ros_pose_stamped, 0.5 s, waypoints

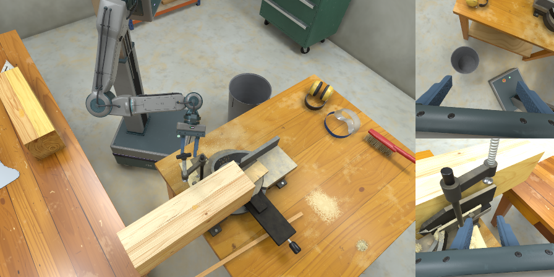R 383 -586 953, 5 -77 -64, -96 -21 18, 40. L 443 387 1322, 28 -29 -92, -52 -84 11, 110. Camera 526 -1190 1962, -6 56 -82, 99 17 4
right_pose: {position: {x: 0.3831, y: -0.5860, z: 0.9527}, orientation: {x: 0.727, y: -0.539, z: 0.273, w: 0.327}}
right_gripper: {position: 0.0402}
left_pose: {position: {x: 0.4430, y: 0.3874, z: 1.3221}, orientation: {x: 0.944, y: -0.257, z: 0.175, w: 0.108}}
left_gripper: {position: 0.1100}

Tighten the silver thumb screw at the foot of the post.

right_pose: {position: {x: 0.4184, y: -0.5732, z: 0.8420}, orientation: {x: 0.828, y: -0.284, z: 0.197, w: 0.442}}
right_gripper: {position: 0.0356}
left_pose: {position: {x: 0.4431, y: 0.3878, z: 1.3218}, orientation: {x: 0.944, y: -0.257, z: 0.176, w: 0.108}}
